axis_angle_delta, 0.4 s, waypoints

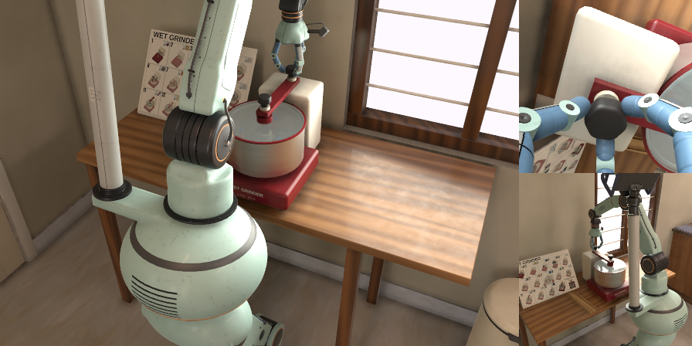R 517 22 284, 1 0 -100, -98 18 -1, 33, tips 0 -24 147, 22 12 146, -21 12 146. Base. Camera -790 -527 979, 71 36 -61, 44 -90 -2

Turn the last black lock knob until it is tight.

position: 0.0 0.0 0.0; rotation: 0.00 0.00 -1.00 50.2; gripper: 1.5; thumb: 0.0 2.3 -1.1; index: -2.6 -1.4 -1.5; middle: 2.6 -1.4 -1.5
base: 0.0 -0.1 0.0
